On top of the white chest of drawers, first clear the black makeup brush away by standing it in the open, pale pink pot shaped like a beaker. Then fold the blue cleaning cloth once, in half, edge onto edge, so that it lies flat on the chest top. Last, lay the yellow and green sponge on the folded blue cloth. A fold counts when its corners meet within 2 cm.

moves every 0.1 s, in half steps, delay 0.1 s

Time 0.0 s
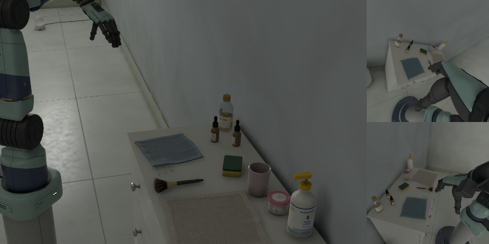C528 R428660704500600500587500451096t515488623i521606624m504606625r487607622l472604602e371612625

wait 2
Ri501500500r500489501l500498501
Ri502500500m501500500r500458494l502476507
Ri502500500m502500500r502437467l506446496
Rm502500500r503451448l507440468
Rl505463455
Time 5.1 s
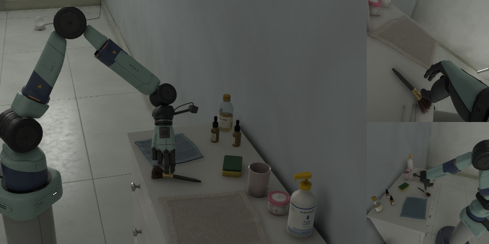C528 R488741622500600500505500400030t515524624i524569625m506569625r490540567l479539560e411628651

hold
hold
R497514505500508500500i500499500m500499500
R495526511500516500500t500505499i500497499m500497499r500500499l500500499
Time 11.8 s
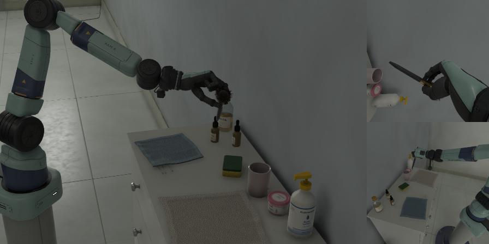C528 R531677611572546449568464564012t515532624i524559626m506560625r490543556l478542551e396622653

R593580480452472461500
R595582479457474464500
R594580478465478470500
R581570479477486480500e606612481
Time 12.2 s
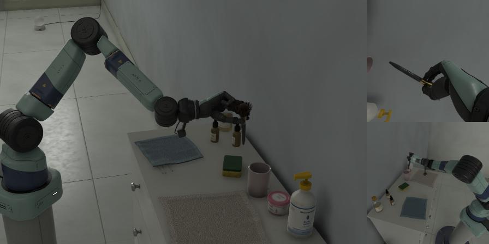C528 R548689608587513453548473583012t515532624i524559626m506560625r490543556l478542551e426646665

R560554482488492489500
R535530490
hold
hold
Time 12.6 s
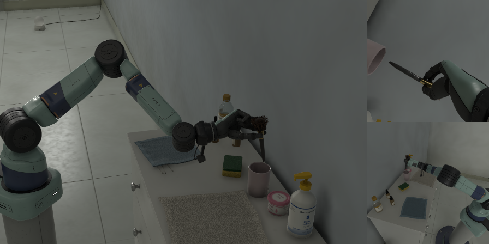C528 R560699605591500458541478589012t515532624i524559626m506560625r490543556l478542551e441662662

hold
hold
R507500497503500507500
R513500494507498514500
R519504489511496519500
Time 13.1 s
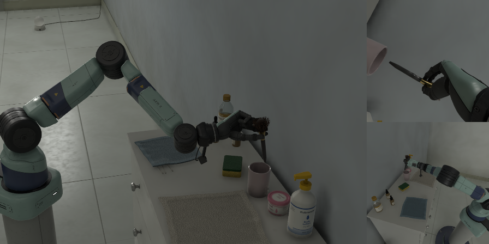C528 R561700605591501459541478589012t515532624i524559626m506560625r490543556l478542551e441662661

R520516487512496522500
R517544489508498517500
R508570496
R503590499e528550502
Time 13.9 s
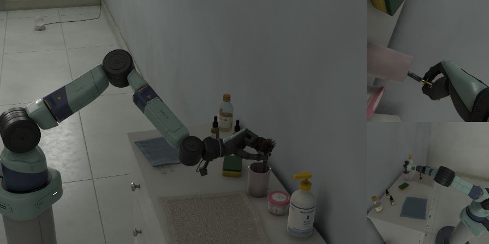C528 R565718603591516461542477588012t515532624i524559626m506560625r490543556l478542551e447669657

R500538500t502515495i499493497m500492496
R500522500t501505499i500497499m500497499
Rt500499500i500501500m500501500
Rt500497500i500503500m500503500
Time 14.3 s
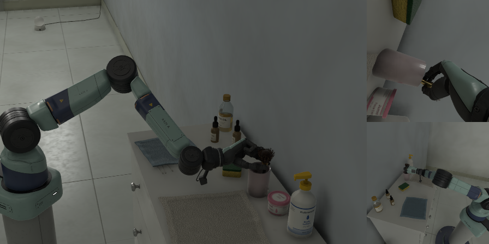C528 R565726603591515461542477588013t515532624i524559625m507561625r490543556l478542551e449674657

Rt500496500i500505500m500505500
Rt500485500i499518500m500516500r500499502l500498503
Rt500487500i500515500m500513500r500498506l500499503
Rt500492500r500498506l501498506
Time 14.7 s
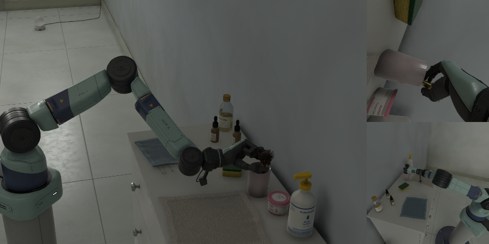C528 R565726603591515461542477588028t515525624i524567626m506568626r490542557l478542551e450674657

Rr500500502l501500504
Rr500500502l500500503
Rr500500502l500500502
hold
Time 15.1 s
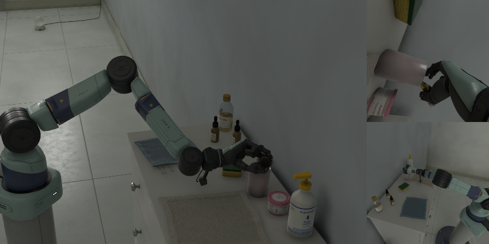C528 R565726603591515461542477588045t515517624i524577625m507577625r490541562l478540557e449674657

Rr500500502
Rr500500502l501500501
hold
Rr500500501l500499501
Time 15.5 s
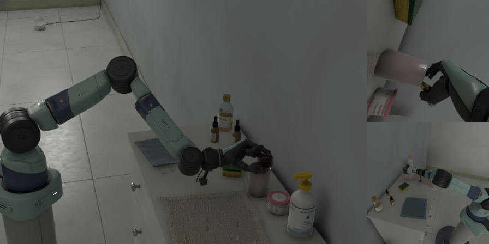C528 R565726603591515461542477588045t515517624i524577625m507577625r490540565l478540559e449674657

Rl500499501
hold
hold
R477492509
R456480519
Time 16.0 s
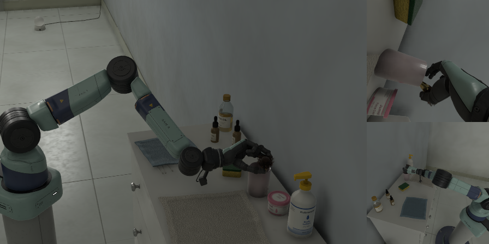C528 R565726603591515461542477588045t515517624i524577625m507577625r490540566l478539560e449674657

R431456531
R421438536502500501500t500505500i500495500m500495500e437428545
R411438551508502510500e417414548
R409454565515506517500t500505500i500495500m500495500e401406547
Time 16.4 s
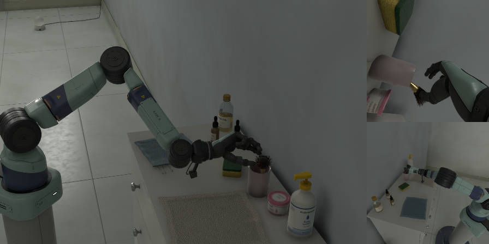C528 R555720607591515461542477588043t515518625i524576625m506575625r490540566l478539560e443665662

R411484580523510527500t500501500i500499500m500499500e391404541
R415508588527512535500t500506499i499497499m500497499l500500499e389410530
R419524593531514540500t500503500i500498500m500498500l501500500e391416516
R419528593533514541500t500507498i500496499m500496499r500500499l501500499e395420503
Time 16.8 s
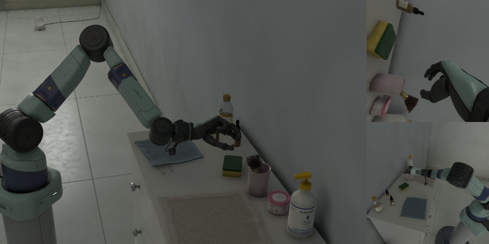C528 R539715620585533460549474583033t515523624i524571625m506571625r490540566l478539560e425649670

R419530593533516541500t500499500i500501500m500501500r500500501l501500500
R419530593531514540500i500501500m500501500
R419530593531514540500i500501501m500501501r500500501
R419530593533514541500
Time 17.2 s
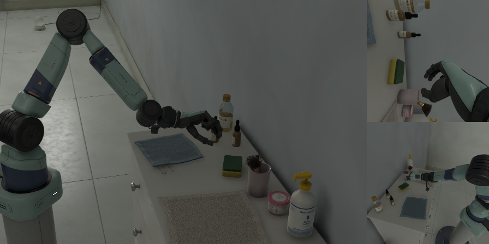C528 R524722636571560462563472572029t515525624i524570625m506569625r490540566l479539559e407636669

R422530592533516541500
R420530591533516541500
R422530592531514540500
R421530590531514540500
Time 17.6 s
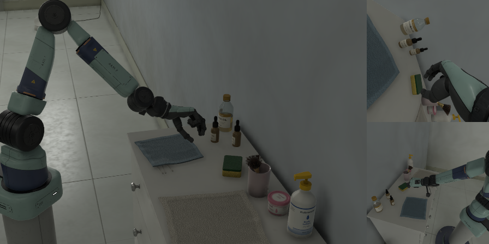C528 R509728653550581470576476561030t515524624i524569626m506569626r490540566l479539559e396626661

R423532591531514540500
R421532590533514541500
R424532589532514538500
R428530584531514537500
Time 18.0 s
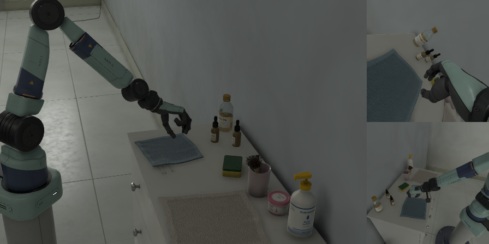C528 R494734670526595484585485550030t515524624i524569626m506569626r490540566l479539559e393620651

R438526572527510532500
R453520553519508525500
R472512532512504515500
hold
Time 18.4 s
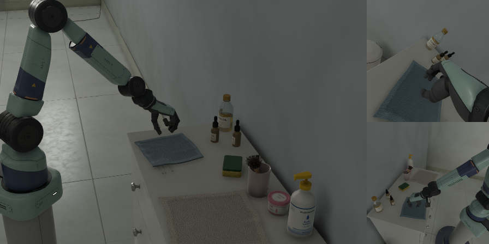C528 R482739683506600499591495541030t515524624i524569626m506569626r490540566l479539559e396619643

hold
hold
hold
R494524501
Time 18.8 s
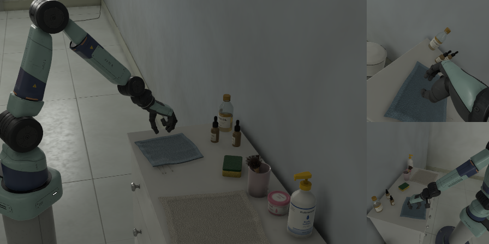C528 R480740685503600501591497541030t515524624i524569626m506569626r490540566l479539559e397619642

R490546501
R487558501
R492552502
R496542502500502500500
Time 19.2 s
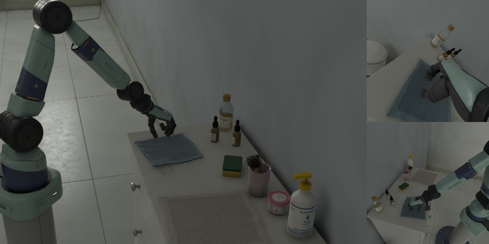C528 R479746685503600501591497541030t515524624i524569626m506569626r490540566l479539559e399621646

R499532504500504500500
R503518509500506500500
R506508513500508500500
R506502516500510500500
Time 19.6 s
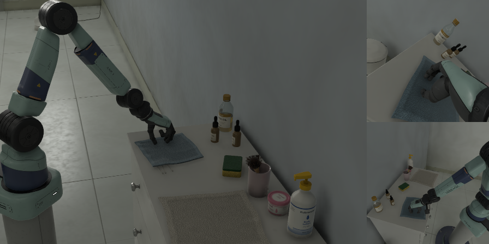C528 R479752686503600501592497539030t515524624i524569626m506569625r490540566l479539559e401624653

R506502516500512500500
R508502517500512500500
R508502517500510500500
R508502517500510500500
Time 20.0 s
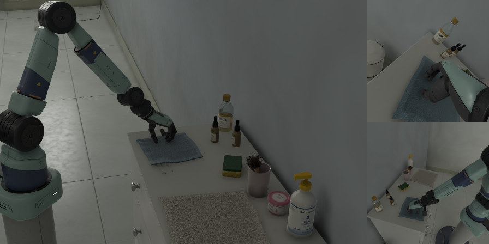C528 R480752689503600501594497533030t515524624i524569626m506569625r490540566l479539559e399625658

R508500517500510500500t501501501
R508502517501512498500
R509502516500512500500
R509502516500512500500
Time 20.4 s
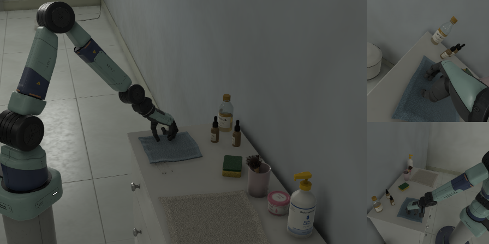C528 R481752692503600501596497527030t515524625i524569626m506569625r490540566l479539559e396628664

R509502516500510500500
R505502511
hold
hold
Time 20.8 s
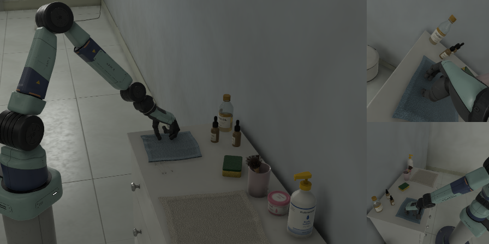C528 R483752694503600501598497521029t515525625i524569626m506569625r490540566l479539559e394630669

hold
R501476498t501500499
R503448495501500498500m500501500
R514414483506502499500
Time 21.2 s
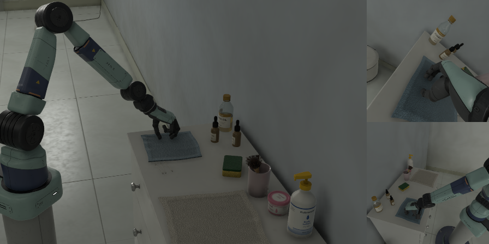C528 R483750694503600501598497521029t515525624i524569626m506569625r490540566l479539559e393630669

R524396468510502499500
R534386453514502500500
R539384444519500501500
R544390438521500502500m500499500
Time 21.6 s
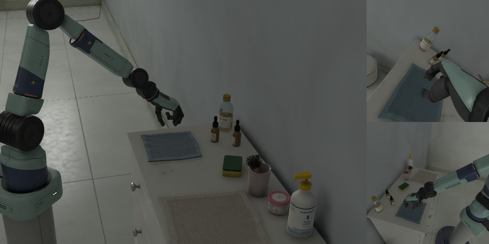C528 R487732689503600507598495519030t515525624i524569626m506570625r490540566l479539559e391621654

R549400434522500500500
R551432431522500500500e515486405
R554468426524500499500e531498420
R552502424523502501500e548506428
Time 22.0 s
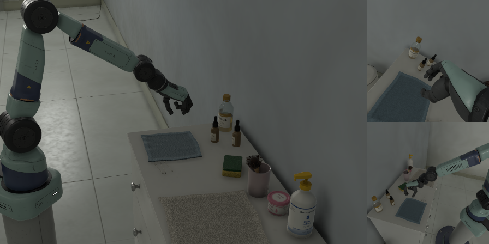C528 R495717678503598520598493519029t516525624i524569626m506569625r490540566l479539559e392616633

R549532429522502500500e562516428
R544556438519502501500e577526417
R540574443517500499500e590538394
R538582446517500499500
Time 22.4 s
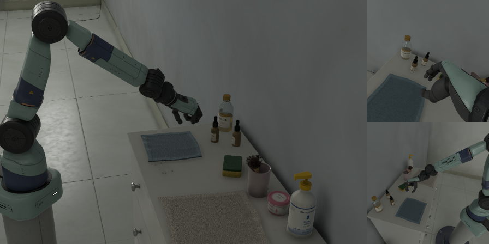C528 R504723667503595532598492517029t516525624i524569626m506569625r490540566l479539559e403618620

R536582449517502499500
R531572456516502498500
R526558464513502499500
R515536477
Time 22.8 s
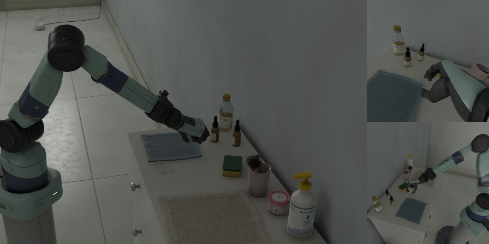C528 R510737658503591541598490515029t516525624i524569626m506569625r490540566l479539559e419629596

hold
hold
hold
hold
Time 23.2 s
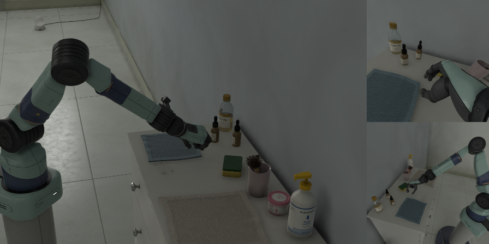C528 R511740656503590543598489515029t516525624i524569626m506569625r490540566l479539559e423636586

R497520515
R496538531500498500500
R493554539
R495552537
R496548524
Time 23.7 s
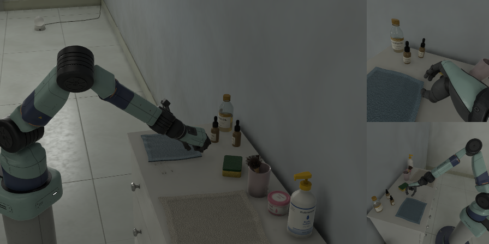C528 R511745660503590543598489516029t516525624i524569626m506569625r490540566l479539559e428641583

R498540513
R499526504
hold
Rt499499501
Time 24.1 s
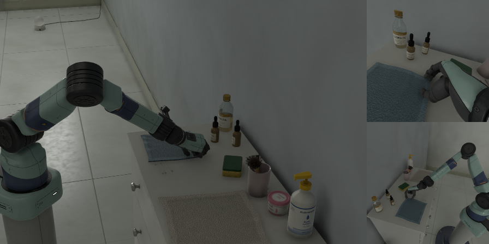C528 R510752664503590543598489516029t516525624i524569626m506569625r490540566l479539559e433650579

Rt499503501i500494500m500495500
hold
Rt499505500i500494500m500495500
Rt499505500i500494500m500495500
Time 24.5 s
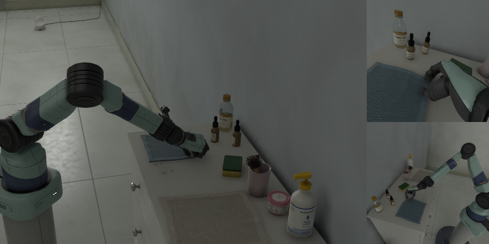C528 R510752664503590543598489516022t516527625i524564626m507565625r490540566l479539559e433649579

Rt498505500i500494500m500495500
Rt498505500i500494500m500495500
Rt499505500i500494500m500495500
Rt499506500i500493500m500495500
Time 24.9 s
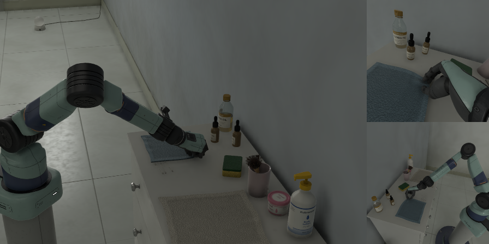C528 R510752664503590543598489516010t516533625i524557626m507559625r490540566l479539559e433650579

Rt499506499i500493499m499495500
Rt499506499i500492498m499495500
Rt499506499m500495500
Rt500506498i498496499m500498499
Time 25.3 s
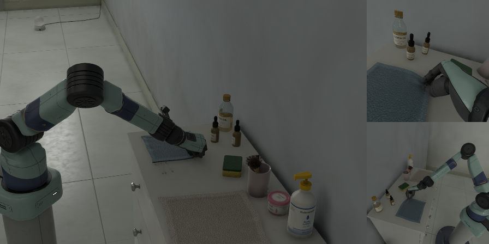C528 R510752664503590543598489516001t515537625i525550626m506555626r490540566l479539559e433650578

Rt501518494i496491497m499492496r500500498l500500498
Rt503528488i495486494m498487493r500500497l500500497
Rt504531486i495484493m499486493r500500497
R497506498i494487494r500500497l501500497
